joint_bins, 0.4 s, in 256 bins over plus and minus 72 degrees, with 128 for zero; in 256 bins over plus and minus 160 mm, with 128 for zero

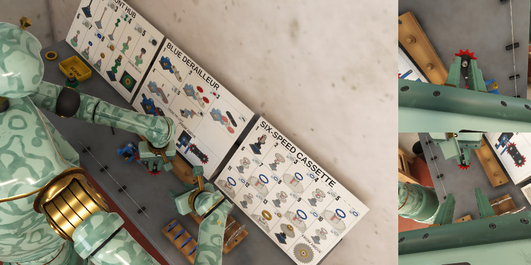R joints 21 71 -40 116 -94 57 -72, 367 -236 170, 15 69 -71, 98 -21 1, 38. L joints 47 -11 -64 65 74 -118 157, 407 -87 72, -1 1 -100, -83 56 1, 15. Torso joints 456. Base. Camera -140 -610 1314, 49 34 -80, 71 -69 14

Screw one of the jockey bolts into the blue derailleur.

128 128 128 128 128 128 128 89 128 128 128 128 128 128 127 1 128 128 128 128
